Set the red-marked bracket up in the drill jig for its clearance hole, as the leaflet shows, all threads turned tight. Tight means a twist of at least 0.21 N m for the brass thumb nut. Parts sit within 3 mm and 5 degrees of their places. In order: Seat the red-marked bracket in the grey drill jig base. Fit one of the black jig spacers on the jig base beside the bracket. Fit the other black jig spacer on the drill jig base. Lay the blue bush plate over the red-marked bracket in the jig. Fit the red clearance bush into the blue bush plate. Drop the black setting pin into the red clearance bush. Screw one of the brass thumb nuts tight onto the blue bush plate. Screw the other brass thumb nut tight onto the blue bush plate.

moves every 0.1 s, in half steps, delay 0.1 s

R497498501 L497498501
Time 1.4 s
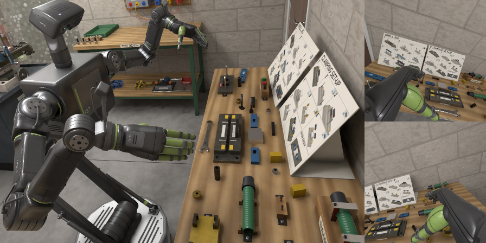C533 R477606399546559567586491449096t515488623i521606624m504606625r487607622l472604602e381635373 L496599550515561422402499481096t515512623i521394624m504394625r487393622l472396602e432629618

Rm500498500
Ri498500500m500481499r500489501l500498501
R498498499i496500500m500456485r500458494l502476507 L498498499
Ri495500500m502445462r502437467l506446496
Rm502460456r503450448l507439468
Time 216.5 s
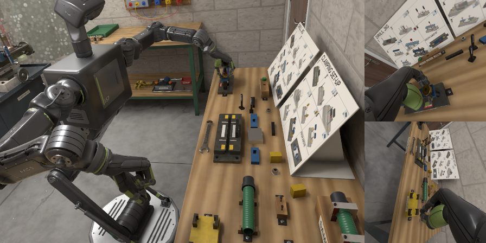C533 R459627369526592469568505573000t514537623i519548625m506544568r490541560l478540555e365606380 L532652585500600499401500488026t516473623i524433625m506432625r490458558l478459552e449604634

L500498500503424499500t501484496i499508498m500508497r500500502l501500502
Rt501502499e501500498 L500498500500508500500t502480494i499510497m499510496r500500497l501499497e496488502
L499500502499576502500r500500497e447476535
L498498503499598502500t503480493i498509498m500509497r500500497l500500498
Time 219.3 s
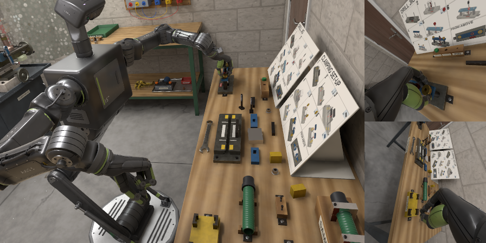C533 R459627369526592470568505573000t514537623i519548625m506544568r490541560l478540555e365607380 L532653585500600500412500452022t515471624i523434625m506434624r490459562l479460556e456606630

L501498503498594499500r500499497l500500498
Ri500502500 L500498500498590499500l500500498
L500496500497584501500
L501496498497580501500r500499498l500499498
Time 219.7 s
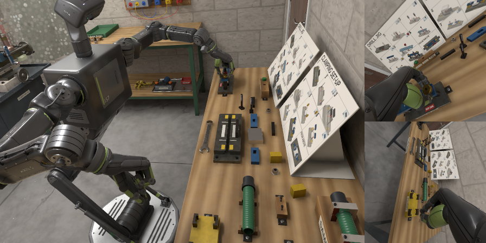C533 R459627369526592469568505573000t514537623i519548625m506544568r490541560l478540555e365607380 L532653586500600500402500521022t516470624i524434625m506434625r490459558l478460553e446603635

L501498498498580499500
L499498497498584499500t501482494i499508498m500508497
L499496497500590500500t500492498i500503499m500503499r500500501l500500501
L499496497500594500500t500501500i500499500m500499500
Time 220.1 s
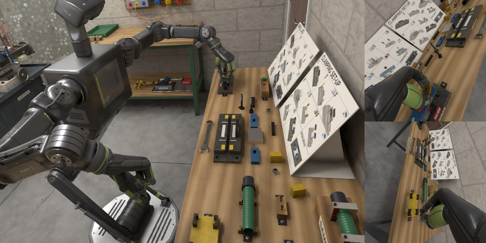C533 R459627369526592469568505573000t514537623i519548625m506544568r490541560l478540555e365607380 L533653586499600499431500572022t517471624i524434625m506435625r490458557l478459552e449604634

L498496496498574499500t499502500i500498500m500497500l500501501
L497496498498536499500
Li500499500m500499500
Li500501500
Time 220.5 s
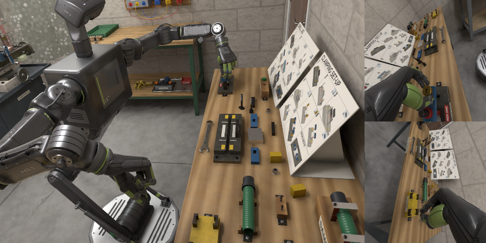C533 R459627369526592469568505573000t514537623i519548625m506544568r490541560l478540555e365607380 L533652586500600499474501597027t519475624i524432625m506432625r490458558l478460553e458607629

hold
L498500499502474501500t498498499
L498500499502434501500
L497498501500412500500t499497499
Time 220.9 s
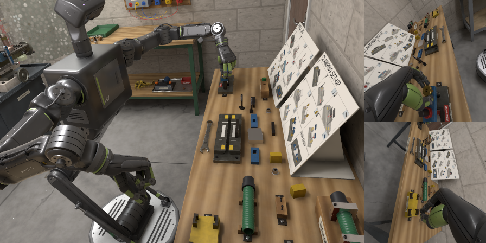C533 R459627369526592469568505573000t514537623i519548625m506544568r490541560l478540555e365607380 L533653586499600500467500594027t517475624i524433625m506432625r490458558l478460553e457606630

L496498500500414500500
L497498501501418498500t499501501i500500501m500501501r500501505l501501504
L500498500501420498500t500497500i500501500m500501500r500502508l501501506
L498498499500420500500t501488497i499505499m500506498r500501504l501500504
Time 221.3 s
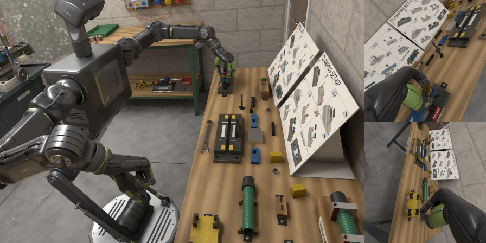C533 R459627369526592469568505573000t514537623i519548625m506544568r490541560l478540555e365607380 L533652586500600500418500557027t515474624i524433625m506432625r490458559l478460554e447603635

L499498502500428500500t502480494i499509497m500509496r500499498l500499499
L500498500498480499500t502481494i499509497m500510496r500500497l501499497
L501498503500540500500t504481494i498510497m500511496r500500497
L501498503500570500500r500500497l501499498
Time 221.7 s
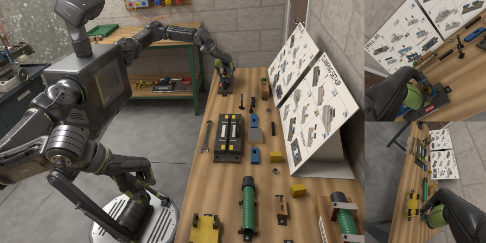C533 R459627369526592469568505573000t514537623i519548625m506544568r490541560l478540555e365607380 L532653585500600499402500519022t513471623i524435624m506433624r490459561l479460556e446603635

L500496500498578499500t502481494l500500498
L498496499497582501500t499481494m500509497r500499497l500500498
L498498499500586500500t498489498i500506499m500504499r500500499l500500499
L498498496500594500500t498499500i500501500m501500500r500500501l500500501
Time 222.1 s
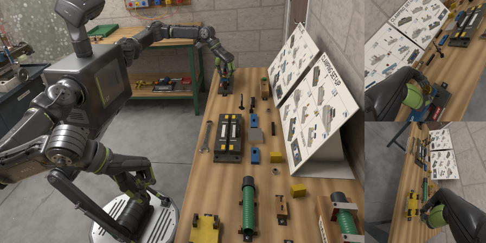C533 R459627369526592469568505573000t514537623i519548625m506544568r490541560l478540555e365607380 L533653586499600499427500568021t520471623i523434625m506435624r490459558l479459553e448603634

L496496495498574499500t497501500i500499500m500498500
L500498500498500499500t496503500i500497500m500497500
L501498503503436499500m500497500
L498498503503414499500t497501499
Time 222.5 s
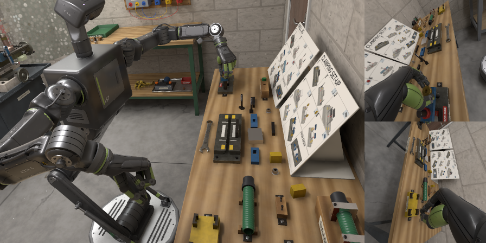C533 R459627369526592470568505573000t514537623i519548625m506544568r490541560l478540555e365607380 L533653585499600499458500591026t521474624i523433625m506433624r490459559l478459554e455606631

L497498501501416498500
L497498501500418500500t499501500i500499500m500498500r500500502l501500501
L498498499498420499500t498502501i500498500r500501503l501501503
L500498500501418498500t498502501m500498500r500502503l500501504
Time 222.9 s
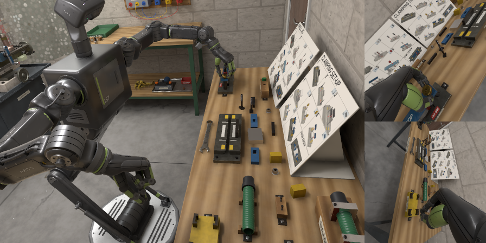C533 R459627369526592469568505573000t514537623i519548625m506544568r490541560l478540555e365607380 L532652586499600499409500542030t517475624i523431625m506430625r491459560l479460555e446602635

L500498500501416498500t498502500i500498500r500501503l500501504
L500498500499420497500t499495500i500504500m500504500r499500504
L500498500500452500500t499495500i500504500
Li500504500r500499502
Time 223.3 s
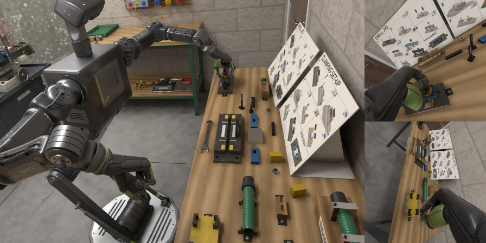C533 R459627369526592469568505573000t514537623i519548625m506544568r490541560l478540555e365607380 L532652585501600499400501491032t515476624i523430625m506430625r490461564l479461559e449604634

L499498502500502500500t500496500i500504500m500499500
L499498502500506500500t500495499i500502500m500501500
L499498502500506500500t501487496i499505498m500506498r500500497l500500498
L499498502500510500500t502479493i499509497m500510497
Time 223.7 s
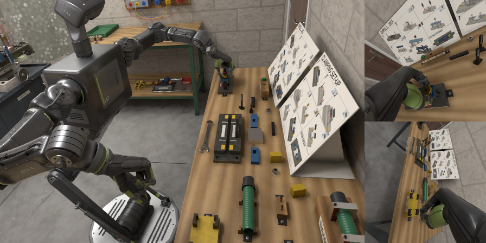C533 R459627369526592469568505573000t514537623i519548625m506544568r490541560l478540555e365607380 L532652585500600499401500487025t515473625i524433626m506432625r490460566l479461559e450604633

Ri500502500 L499498502500530500500t502479493i499510497r500500497l501500497
L499498502500552500500t501479493i499511497m500510497r500500497
L499498502498562499500t500479493r500500497l501499498
L500498500497564501500r500500497l500500498
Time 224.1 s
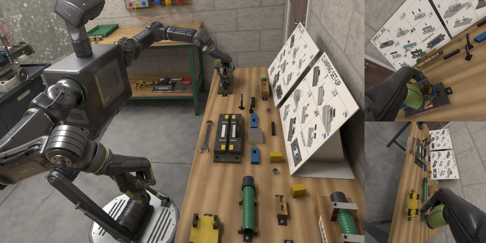C533 R459627369526592470568505573000t514537623i519548625m506544568r490541560l478540555e365607380 L532652586500600500400500509022t517471624i524434625m506434625r490460562l479461556e447603635

L500498500499564502500r500500497l500500498
L500498500500564500500
L500498500498564499500t499479493r500499497l500499498
L500498500498566499500
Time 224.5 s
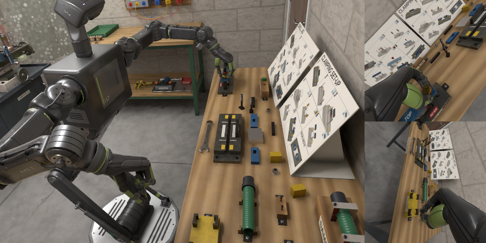C533 R459627369526592469568505573000t514537623i519548625m506544568r490541560l478540555e365607380 L532652586499600499415500553022t518471624i524435625m506434625r491460559l479460554e446602635

L498498499500566500500
Re501500498 L499498497500564500500t497479493m500508497r499499499l500499498e538512481
L498498496500564500500
L498496496500560500500
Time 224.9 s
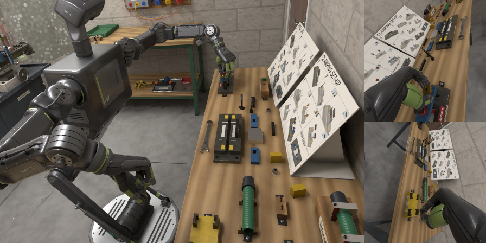C533 R459627369526591469568505573000t514537623i519548625m506544568r490541560l478540555e365607380 L533653586499600499449500586021t519471624i524434625m506436624r490459557l479459552e453605632

L495496497500536500500t495479492m500506497r500498499
hold
hold
Lt494480494m501505498
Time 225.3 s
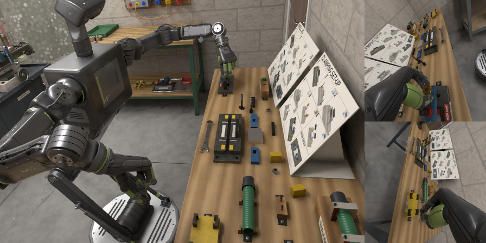C533 R459627369526592469568505573000t514537623i519548625m506544568r490541560l478540555e365607380 L533653586499600499474500596021t519471624i524434625m505436624r490457556l478459551e458607629

L495496497500500500500t497490498i499505499m500503499
L497498498500498500500t500501500i500499500m500501500
L497498498500496500500t500502500i500497500m500498500
L497498498503490499500t500504500i500495500m500496500
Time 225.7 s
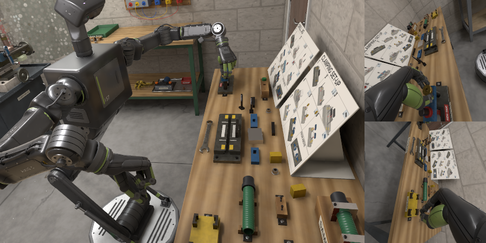C533 R459627369526592469568505573000t514537623i519548625m506544568r490541560l478540555e365607380 L533653586499600499473501596023t520472624i523434625m505436624r490457556l478459551e458607629

L497498501503458499500i500496500m500496500
L497498501502424501500i500498500
L496498502500412500500
L497498501501416498500t498501500m501498500r500500503l500501501
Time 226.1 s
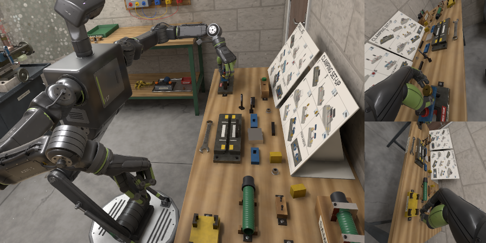C533 R459627369526592469568505573000t514537623i519548625m506544568r490541560l478540555e365607380 L533653586499600500445499584031t519476624i524429625m505432624r490457556l478459551e452605632

L497498501501420498500t497502500i500499500r500502506l500502505
L498498499498420499500t497502500m501498501r500504505
L500498500498420499500t497501500r500502505
L500498500500416500500r500499503l501500504
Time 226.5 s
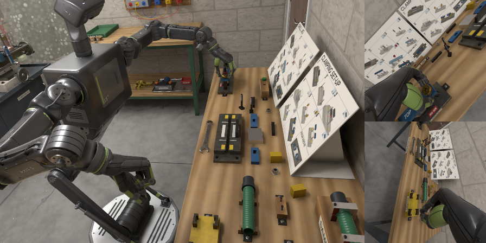C533 R459627369526592469568505573000t514537623i519548625m506544568r490541560l478540555e365607380 L532653586500600499407500537033t517478624i524429625m506430625r490459561l478461555e446601635

L500498500501418498500t499495500i500504500m500505500r500500504l501500504
L502498501501450498500
Lt500495500m500505500
L499498502500502500500t500496500i500504500m500504500
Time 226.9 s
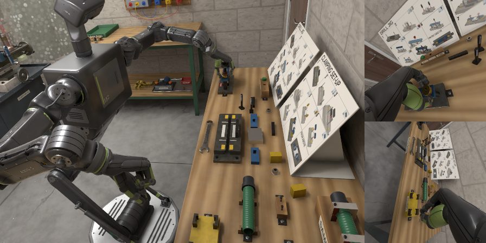C533 R459627369526592469568505573000t514537623i519548625m506544568r490541560l478540555e365607380 L533652585501600499401501486028t515475624i524432625m506432625r490460565l479461559e450604633

Lt500501500m500501500
L497498501500504500500t500499499i500499500m500501499
L497500501499510502500t500490498i499502500m500505498r500500499l500500499
L499500502499530502500t501481495i499507498m499510496r500500497l500500497
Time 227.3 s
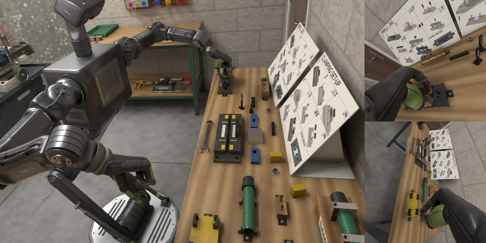C533 R459627369526592469568505573000t514537623i519548625m506544568r490541560l478540555e365607380 L533652585501600499401501487026t515475624i524433625m506433626r490460566l479461559e449604634

L499498502500550500500t502477493i499511497m499512495
L499498502500562500500r500500497l501499497e481496507
Re498502499 L500498500500564500500t499479493i499510497m500512496r500500497l501499498
L499496497498564499500t496480493m501511496l501499498
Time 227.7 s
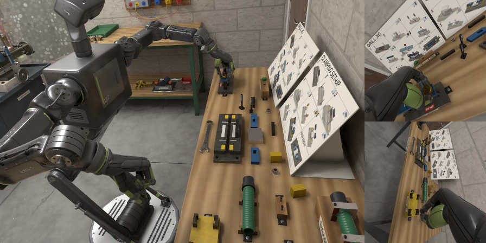C533 R459627369526592469568505573000t514537623i519548625m506544568r490541560l478540555e365607380 L532653586500600499402500519021t519471624i524434625m505435625r490460563l479460556e446602635

L499496497498564499500i498511497m501510497r500500497l500500498
L498498496500564500500t492480493m501509497l500500498
L496496495500566500500t491480493m501508497r500499497l500500498
L496496495500568500500
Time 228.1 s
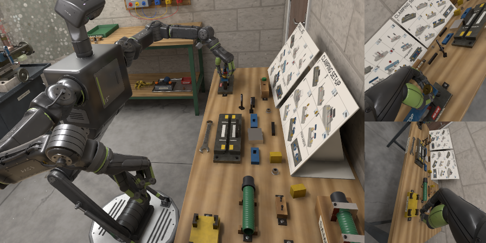C533 R459627369526592469568505573000t514537623i519548625m506544568r490541560l478540555e365607380 L533653586500600499421500561020t523471624i523433625m505438625r490460559l479460554e447603635

Ri500502500e498500499 L494498494500566500500t489480493l500499498e538512481
L493498493499566502500t488479493i500513496r499499499e544512478
L491496492499564502500e544514476
Re500498500 L493496493499540502500e531508484
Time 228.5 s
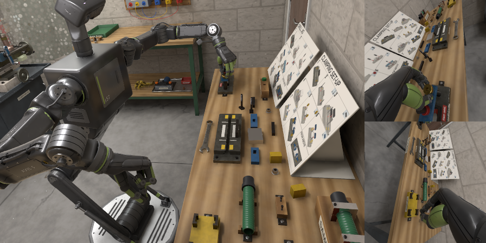C533 R459627370526592469568505573000t514537623i519548625m506544568r490541560l478540555e365607380 L534653587500600499457501590021t516471624i523433625m506438625r490459557l479459551e455606631

L488496493501516503500t502481494m500504498r500499499
L486496496t508486496i498511497m500501499
Lt509489497i499507498m500499500r500498499
Lt507492498i499505499r500499499
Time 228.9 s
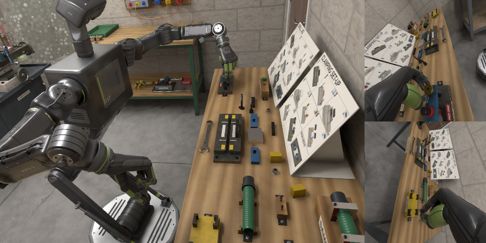C533 R459627369526592469568505573000t514537623i519548625m506544568r490541560l478540555e364606380 L534653586500600499473501596014t507467623i524434625m506441624r490458556l478459551e458607629

Lt502497500i500502500m500501500r500501500
L486496496502498501500t499501500i500499500m500500499
L488498497502496501500t499502500i500498500m500498500
L489498498501490503500t501504500i500495500m500496500
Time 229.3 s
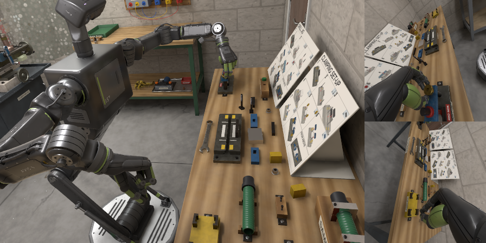C533 R459627369526592469568505573000t514537623i519548625m506544568r490541560l478540555e364606380 L534652586500600499472501596019t505469623i524433625m506439624r490458556l478459551e458606629

L491498499501462503500t506508501i500494500m501490501r500501502l500500503
L493500500502430501500t510508501i500498500m501490501r500501506l500501503
L494500501502416501500t510507501r500501505l501502506
L497500501502414501500t504502500i500501500m500498500l500501503
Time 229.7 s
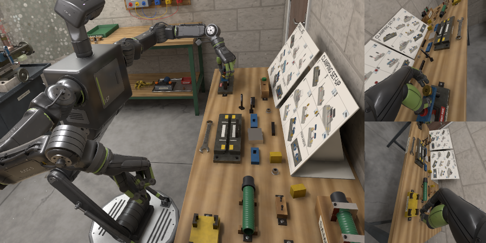C533 R459627369526592469568505573000t514537623i519548625m506544568r490541560l478540555e365607380 L533652586500600499440500580035t513478624i524428625m506428625r490460560l478459554e452605632

L498500499500416500500r500500502l500500503
L500498500501420498500m500501500r500500502l500500502
L500498500500420500500r500500502
L500498500500416500500i500501500r500500503l501501502
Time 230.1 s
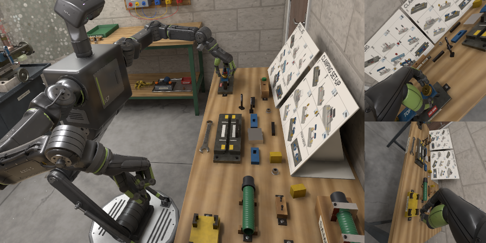C533 R459627369526592469568505573000t514537623i519548625m506544568r490541560l478540555e365607380 L532653586500600500405500532036t515479624i524429625m506428625r490460563l478460558e446602635

L497496501501438498500t500491500i500505500m500505500
hold
L496500500t500497500i500505500m500505500
L497500501500504500500i500501500m500499500
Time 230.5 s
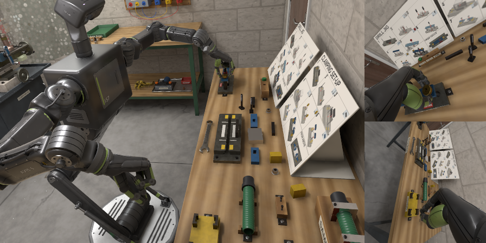C533 R459627369526592470568505573000t514537623i519548625m506544568r490541560l478540555e365607380 L532652585501600500400501497025t515472624i524432626m507431625r490460566l479461559e448603634

Lt501491498i499506499m500506498r500500499l500500499
L497500501499506502500t502478494i498512497m499511496r500500497l500500498
L496498502499520502500t503471489i498516495m499515494l501500497
L498498503500540500500r500500497
